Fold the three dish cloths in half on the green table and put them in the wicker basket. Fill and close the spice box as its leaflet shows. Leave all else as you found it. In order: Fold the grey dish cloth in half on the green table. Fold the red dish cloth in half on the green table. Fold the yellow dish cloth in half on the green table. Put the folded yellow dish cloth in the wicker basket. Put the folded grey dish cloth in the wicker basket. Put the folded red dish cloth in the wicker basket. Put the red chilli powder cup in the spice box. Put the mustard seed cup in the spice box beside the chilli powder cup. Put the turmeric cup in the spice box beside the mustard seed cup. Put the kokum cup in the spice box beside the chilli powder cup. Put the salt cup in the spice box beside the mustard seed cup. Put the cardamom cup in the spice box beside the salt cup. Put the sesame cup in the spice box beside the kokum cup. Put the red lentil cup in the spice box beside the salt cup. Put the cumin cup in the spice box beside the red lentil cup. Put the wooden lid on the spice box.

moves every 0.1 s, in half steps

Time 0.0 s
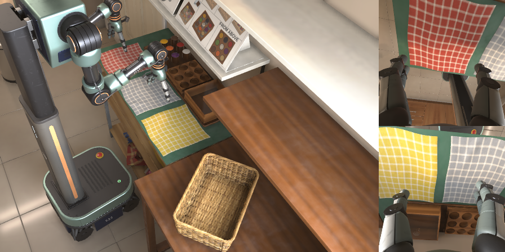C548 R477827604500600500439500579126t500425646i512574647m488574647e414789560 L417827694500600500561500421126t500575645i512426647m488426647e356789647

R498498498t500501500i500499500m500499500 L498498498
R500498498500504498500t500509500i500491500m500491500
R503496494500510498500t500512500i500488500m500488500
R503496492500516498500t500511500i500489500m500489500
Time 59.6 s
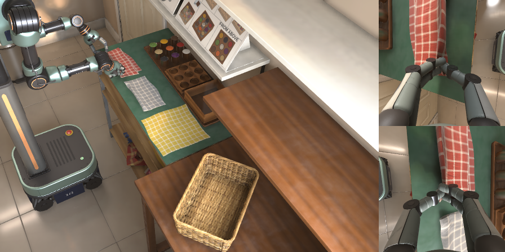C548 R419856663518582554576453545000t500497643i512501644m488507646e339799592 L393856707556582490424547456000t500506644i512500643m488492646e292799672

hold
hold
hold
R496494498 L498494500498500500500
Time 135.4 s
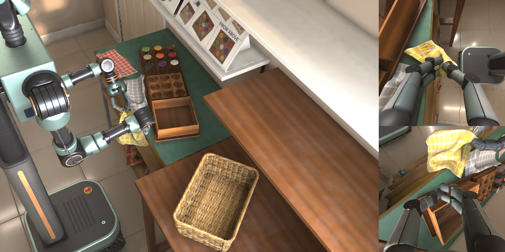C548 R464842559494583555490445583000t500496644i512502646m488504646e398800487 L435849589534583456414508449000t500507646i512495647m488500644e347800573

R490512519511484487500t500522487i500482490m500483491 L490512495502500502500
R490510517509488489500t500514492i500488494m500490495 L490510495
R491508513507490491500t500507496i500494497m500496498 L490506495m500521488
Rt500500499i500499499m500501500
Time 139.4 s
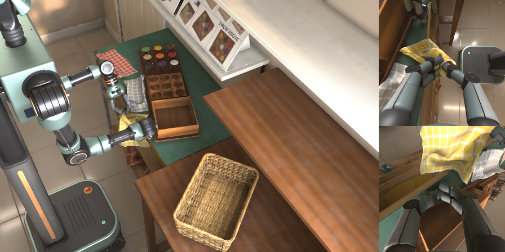C548 R465858567493579561480439576000t500495644i512503646m488505646e402799489 L434851588533584456414508450000t500507646i512495647m488499645e346800572

R508498501
R510498501
R512498503
R516496504
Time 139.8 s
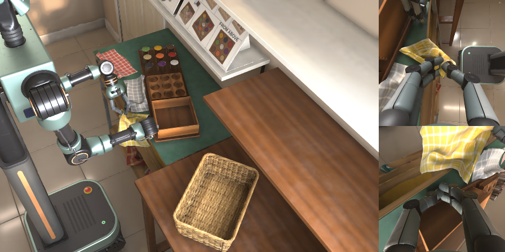C548 R466858567492579561480439576000t500495644i512503646m488505646e404799490 L434851588533584456414508450000t500507646i512495647m488499645e346800572

R518496504
R518498504
R516498504
R516496504 Lm500524486
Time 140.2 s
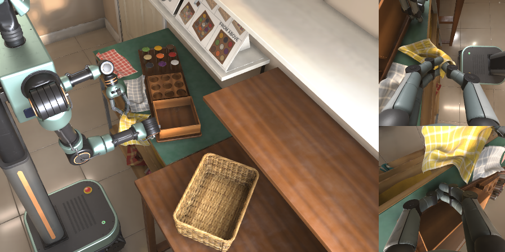C548 R468858567492579561480439576000t500495644i512503646m488504645e406799490 L434851588533584456414508450000t500506646i512495647m488497646e346800572

R517496506
R519496506
R519496506
R517496506
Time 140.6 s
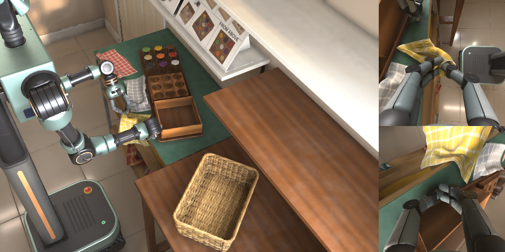C548 R470858567492579561480439576000t500495644i512503646m488503645e408799490 L434851588534584457414508449000t500506646i512495647m488495647e347800573

hold
Lm500527484
hold
hold
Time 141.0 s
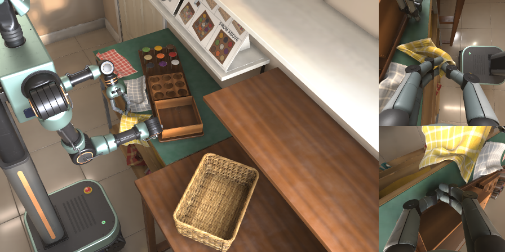C548 R470858567492579561480439576000t500495644i512503646m488503645e408799490 L435851588534583457414508449000t500506646i512495647m488495647e347800573

hold
hold
hold
hold
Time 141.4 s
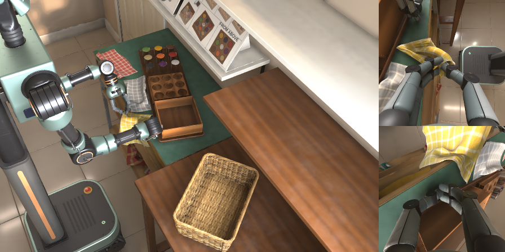C548 R470858567492579561480439576000t500495644i512503646m488503645e409799490 L435851588534583457414508449000t500506646i512495647m488495647e347800573

hold
hold
hold
hold
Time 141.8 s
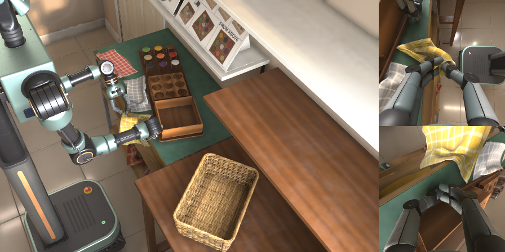C548 R470858567492579561480439576000t500495644i512503646m488503645e409799490 L435851588534583457414508449000t500506646i512495647m488495647e347800573

hold
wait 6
R511494505
hold
R513492507
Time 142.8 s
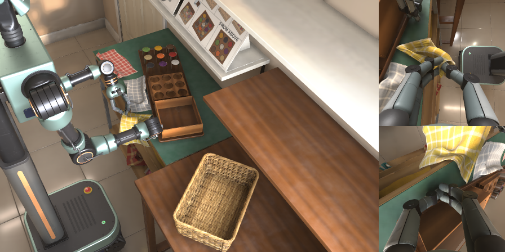C548 R471858567492579561480439577000t500495644i512503646m488503645e409799490 L435851588534583457414508449000t500506646i512495647m488495647e347800573

R513490507
R515488506
R506492503
R502492500
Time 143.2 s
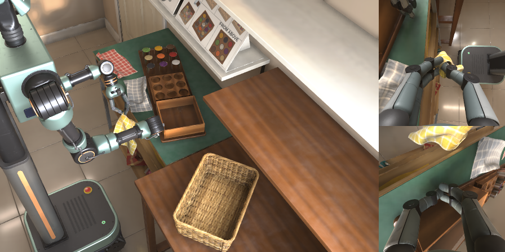C548 R472857568493579561480439576000t500495644i512503646m488503645e410799491 L434851588533584456414507449000t500506646i512495647m488495647e346800572

R502492500
R502496500
hold
hold
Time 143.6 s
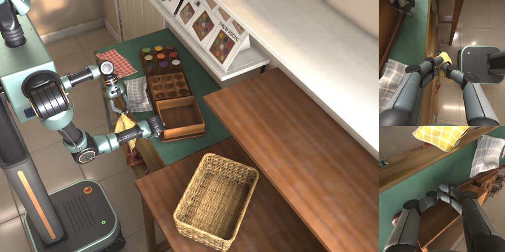C548 R473856569493579561480439576000t500495644i512503646m488504646e410799491 L434851588533584456414507449000t500506646i512495647m488495647e346800572

hold
hold
hold
hold
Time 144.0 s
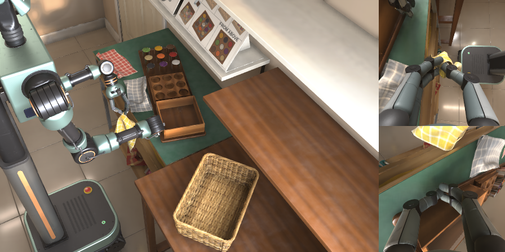C548 R473856568493579561480439576000t500495644i512503646m488504646e410799491 L434851588533584456414507449000t500506646i512495647m488495647e346800572

hold
hold
hold
hold
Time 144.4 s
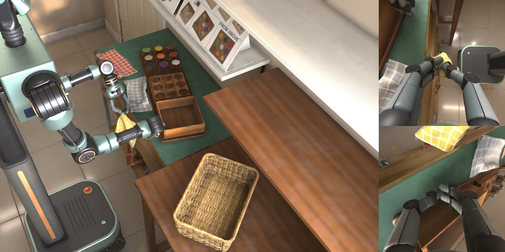C548 R473856568493579561480439576000t500495644i512503646m488504646e410799491 L434851588533584456414507449000t500506646i512495647m488495647e346800572

hold
hold
hold
hold
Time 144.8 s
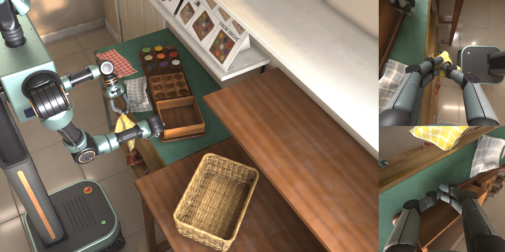C548 R473856568493579561480439576000t500495644i512503646m488504646e410799491 L434851588533584456414507449000t500506646i512495647m488495647e346800572

hold
hold
hold
hold
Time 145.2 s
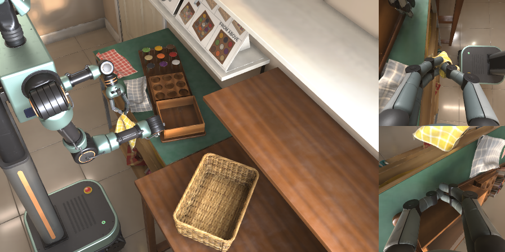C548 R473856568493579561480439576000t500495644i512503646m488504646e410799491 L434851588533584456414507449000t500506646i512495647m488495647e346800572

hold
hold
hold
hold
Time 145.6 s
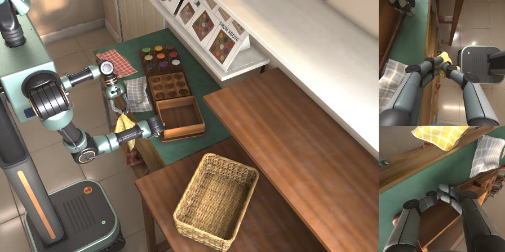C548 R473856568493579561480439576000t500495644i512503646m488504646e410799491 L434851588533584456414507449000t500506646i512495647m488495647e346800572

hold
hold
R490496497
R481498494
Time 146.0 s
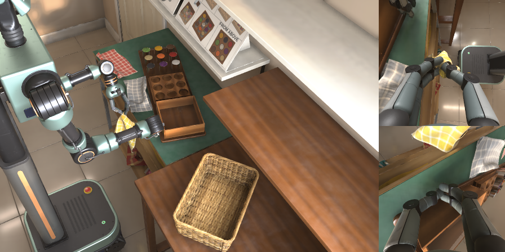C548 R472856568493579561480439576000t500495644i512503646m488504646e409799491 L434851588533584456414507449000t500506646i512495647m488495647e346800572

R481502494496496500500
R488506497494494499500
R496508500496494500500
R500506500498498500500
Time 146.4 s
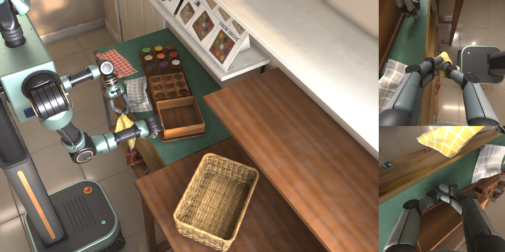C548 R470858568491580559477441577000t500495644i512503646m488504646e408799491 L434851588533584456414507449000t500506646i512495647m488495647e346800572

R506502501
R508498503
R511498505
R513498506
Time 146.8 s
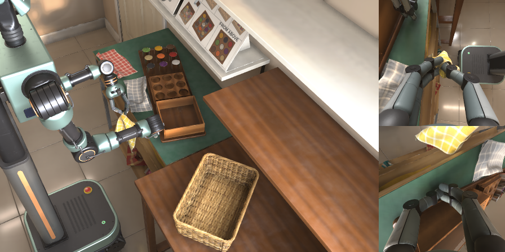C548 R472858568491581558477441578000t500495644i512503646m488504646e410798492 L434851588533584456414507449000t500506646i512495647m488495647e346800572

R513498506
R515496506500500498500i500499499
R517498506
R517498508
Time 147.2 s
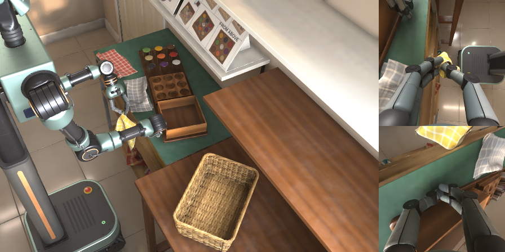C548 R475858569491581558477441578000t500495644i512502646m488503645e413798493 L434851588533584456414507449000t500506646i512495647m488495647e346800572

R517498508
R521498508
R523498511
R523498511
